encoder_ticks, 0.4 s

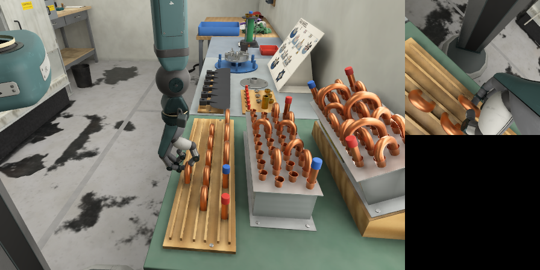R joints 11 56 125 0 -158, 408 -96 33, 50 -33 -80, -67 44 -60, 1, tips 18 34 105, 18 57 108, 7 44 66. Torso joints 847. Base. Camera 194 -584 468, 39 75 -53, 89 -46 -1
2176,2680,3471,2043,247,1,18,34,105,18,57,108,7,44,66,847,0,0,2048

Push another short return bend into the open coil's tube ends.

2188,2552,3405,2237,236,0,20,52,96,22,39,96,7,44,63,846,0,0,2048
